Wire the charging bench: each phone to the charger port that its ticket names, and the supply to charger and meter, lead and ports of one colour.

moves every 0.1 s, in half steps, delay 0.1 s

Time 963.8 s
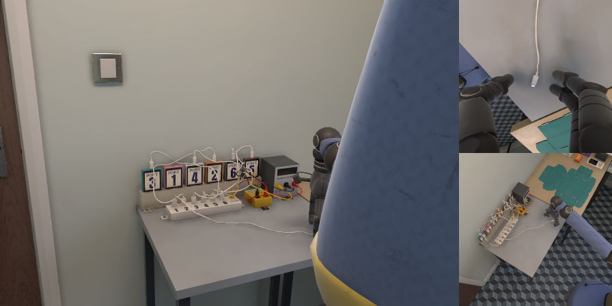C518 R575634514500600500522500598065t500449677i515538678m485536678e597592387

Rt500512500i500487500m500488500
Rt500512500i500487500m500489500
Rt500513500i500494500m500494500
Rt500513500i500495500m500496500
Rt500513500m500498500
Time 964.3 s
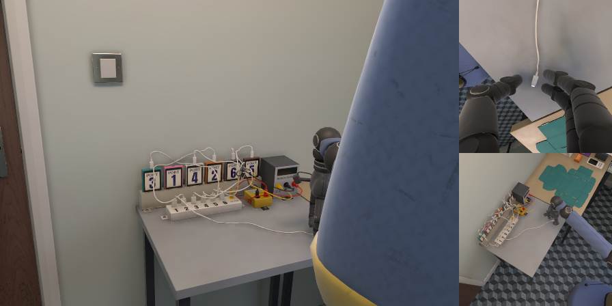C518 R575634514500600500522500598030t500469677i515521678m485521678e597592387

Rt500502499i500496499m500496499
Rt500505498i500494498m500494498
Rt500503499i500499499m500499499
Rt500509498i500497499m500497499
Rt500511497i500494498m500494498
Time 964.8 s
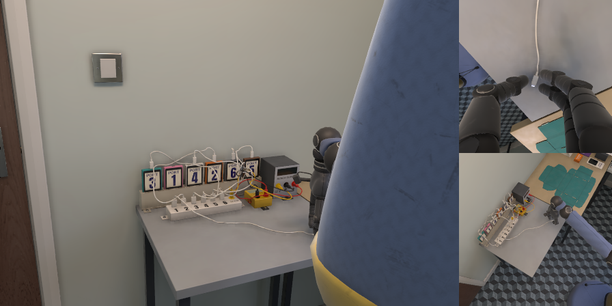C518 R575634514500600500522500598017t500477676i515517677m485517677e597592387

Rt500512496i500492497m500492497
Rt500497502i500504501m500504501
hold
Rm500508503
hold
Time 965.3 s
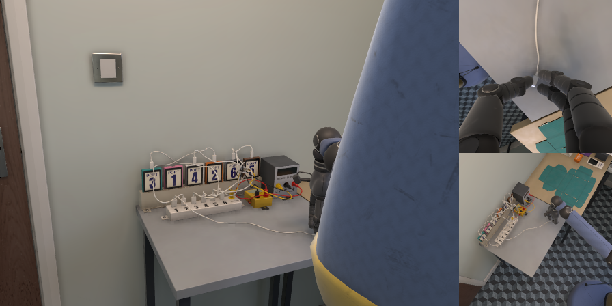C518 R575634514500600500522500598014t500481676i515517677m485518677e597592387

hold
R499504498500512500500
R497512500502524499500
R498516501502520499500
R498514501
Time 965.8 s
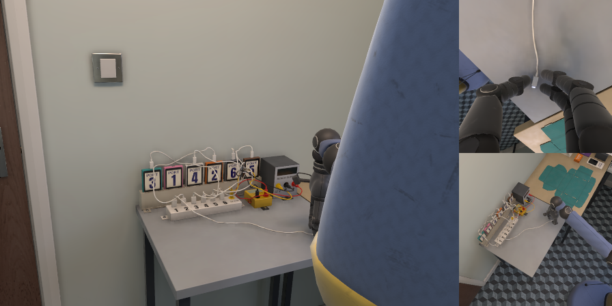C518 R575636515500600500533500595017t500479676i515519678m485519678e599592387

R496508498
hold
hold
hold
R500498497
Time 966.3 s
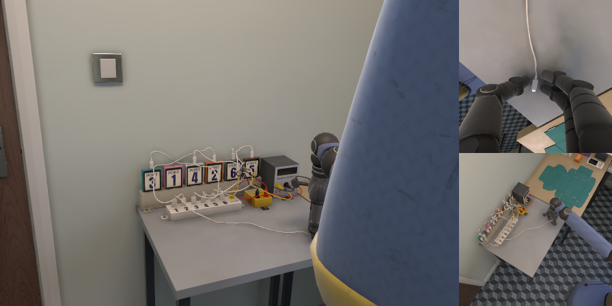C518 R575638515500600500533500594017t500479676i515519678m485520678e599592387

R502500499498500501500
R500504497
R500504497
R500496497
hold
hold
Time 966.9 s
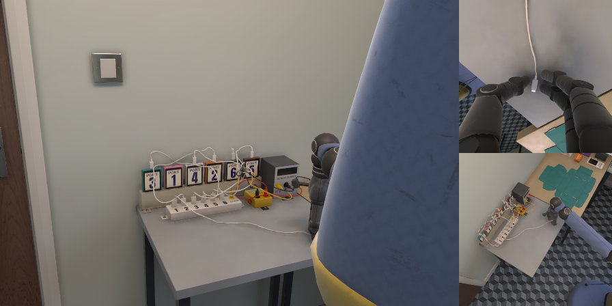C518 R575638515500600499533501594017t500479676i515519678m485519678e598592387

hold
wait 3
R499502496
R499508496
R499512496
R499514496
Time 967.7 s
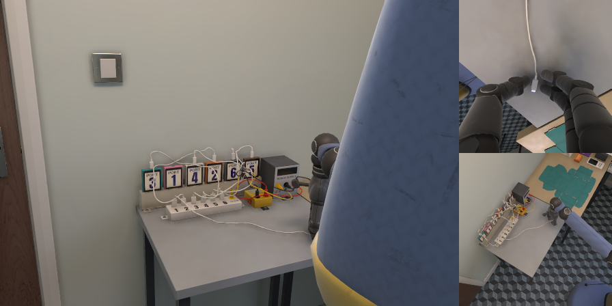C518 R575638515500600500533500594017t500480676i515519678m485520678e598592387

hold
R500512497t500502501i500498501m500498501
Rt500504501i500496501m500496501
hold
R499512496t500506500i500495500m500495500
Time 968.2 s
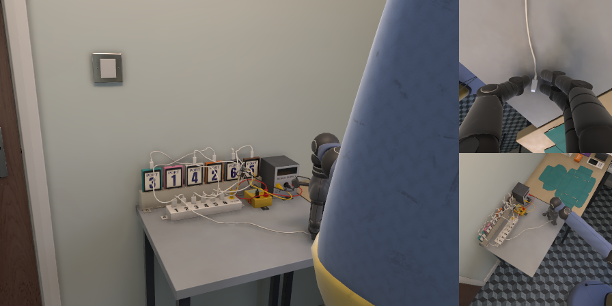C518 R575638515500600499533501594015t500480677i515517678m485518678e598592388

R499512496t500504498i500498499m500498499
Rt500509497i500495498m500495498
R500510497t500513495i500492497m500492497
Rt500512496i500492498m500492498
Rt500506498i500496499m500495499
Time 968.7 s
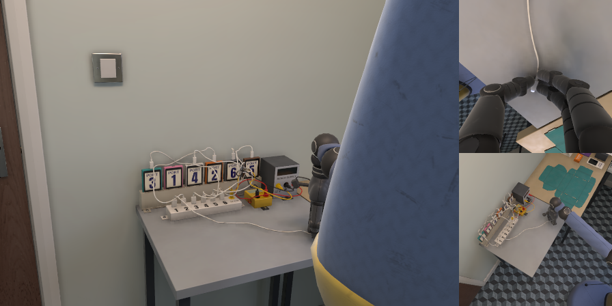C518 R575639515500600499533501594000t500488674i515510676m485512676e598592388

R501508494t500501500i500500501m500499500
hold
R501510494
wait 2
R501512494
hold
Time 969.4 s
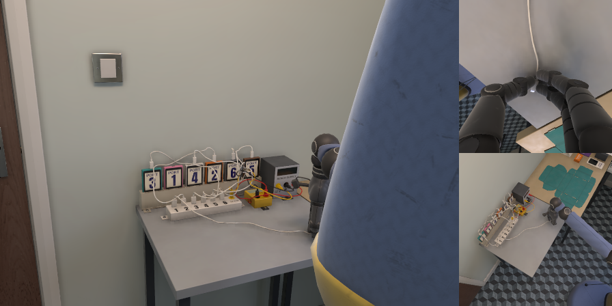C518 R575639515500600500533500594000t500488674i515510676m485512676e598592387

hold
R501506494t500500501i500501501m500500501
R501502494t500496501i500504501m500503501
R501500494t500492502i500508502m500507502
R499498496500504500500t500490502i500510502m500508502
R498490501500524500500t500490502i500510502m500509502
R495486506500542500500t500492501i500509501m500508501
R496486505502532499500t500497500i500504500m500504500
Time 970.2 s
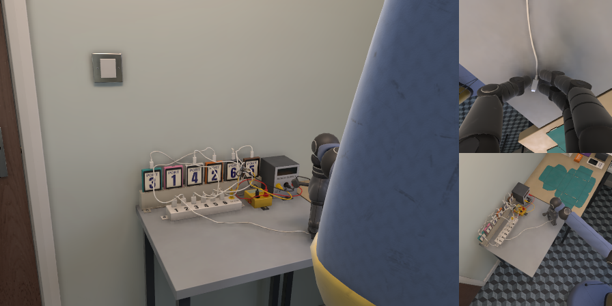C518 R574637516499600500547501588021t500477677i515521678m485521678e599592388

Rt500501500i500500499m500500499
R500496497500502500500i500499500m500499500
Ri500499500m500499500
Rt500499500
Rt500490503i500509503m500509503
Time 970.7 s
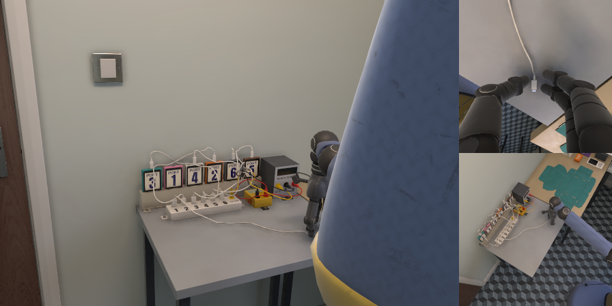C518 R574637516500600500552500585021t500478677i515521678m485521678e600591389

Rt500472506i500531506m500530506
Rt500444504i500555504m500555504
Rt500444499i500557498m500557498
Rt500456494i500539495m500539495
Ri500522494m500522494
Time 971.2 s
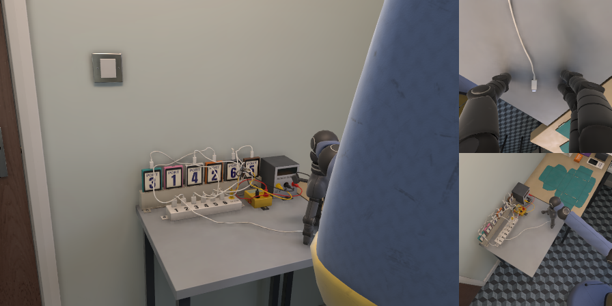C518 R574637516500600500552500585133t500421682i515577683m485576683e600591389

hold
Rt500498498i500505498m500505498
Rt500504499i500497499m500497499
Rt500512499i500488499m500489499
Ri500489500m500489500
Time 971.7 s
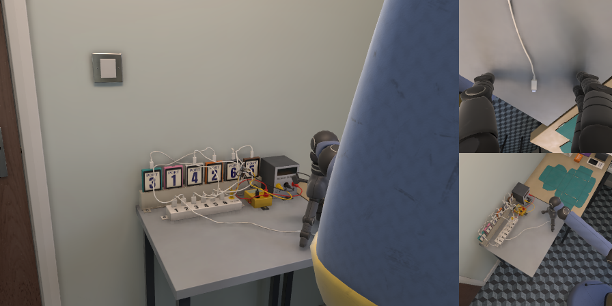C518 R574637516500600500552500585152t500411677i515587678m485587678e600591389

Rt500510500i500489500m500489500
Rt500508500i500489500m500488500
Rt500507500i500489500m500488500
Rt500506500i500489500m500489500
Rt500506500i500489500m500488500
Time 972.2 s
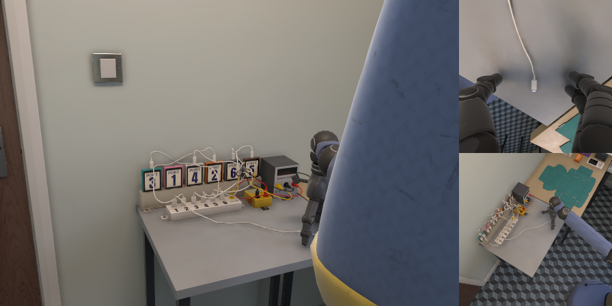C518 R574637516500600500552500585120t500426677i515569678m485568678e600591389

Rt500507500i500489500m500488500
Rt500508500i500489500m500488500
Rt500509500i500488500m500488500
Rt500509500i500488499m500488497
Rt500509500i500488494m500488492
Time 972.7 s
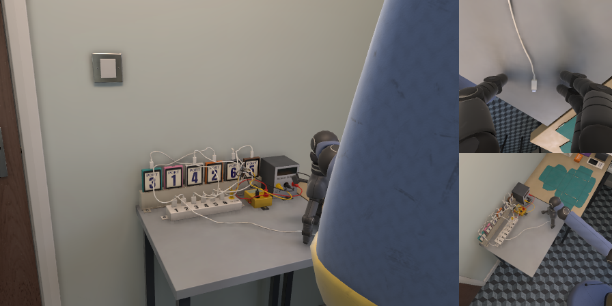C518 R574637516500600500552500585092t500437677i515552678m485551678e600591389

Rt500509500i500488488m500488486
Rt500509500i500487484m500488485
Rt500509498i500489487m500489489
Rt500511491i500490493m500490495
Rt500512487i500491498m500491499
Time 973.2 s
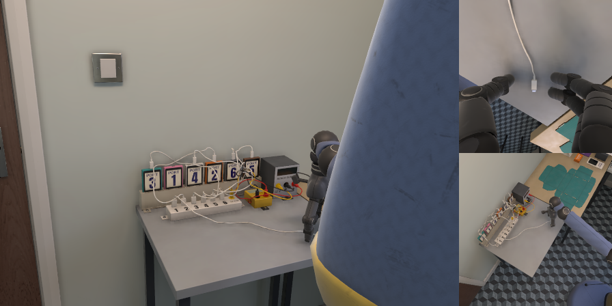C518 R574637516500600500552500585059t500451676i515532661m485532661e600591389

Rt500512484i500488500m500489500
Rt500511489i500495500m500495500
Rt500509494i500495500m500495500
Rt500507499i500497500
Rt500506500
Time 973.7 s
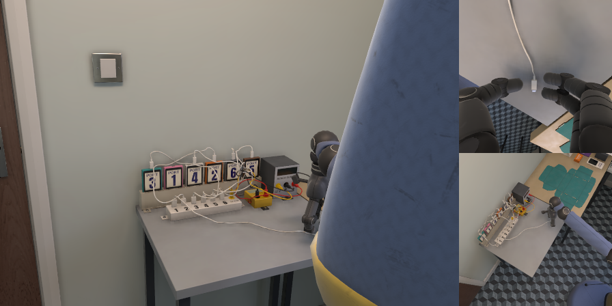C518 R574637516500600500552500585030t500469659i515522660m485521660e600591389

Rt500505500
Rt500507500
hold
Rt500501499i500499499m500499499
Rt500502498i500497498m500497498
